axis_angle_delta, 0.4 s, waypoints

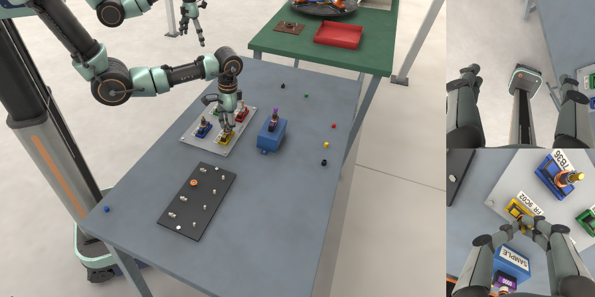R 489 -235 890, 0 0 -100, 1 100 0, 2, tips 0 -10 145, 12 10 145, -12 9 146. L 509 259 994, 0 0 -100, 31 -95 0, 126, tips 0 75 145, 12 -74 147, -12 -74 147. Base. Camera 231 -929 1512, 23 67 -70, 94 -33 0

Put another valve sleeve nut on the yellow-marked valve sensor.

right position: -0.4 0.1 -0.1; rotation: 0.00 0.00 -1.00 52.6; gripper: 0.0; thumb: 0.0 0.9 -0.4; index: 0.0 -0.6 -0.2; middle: 0.0 -0.6 -0.2
left position: 0.0 0.0 0.0; rotation: 0.74 0.68 -0.03 0.1
base: 0.0 0.0 0.0
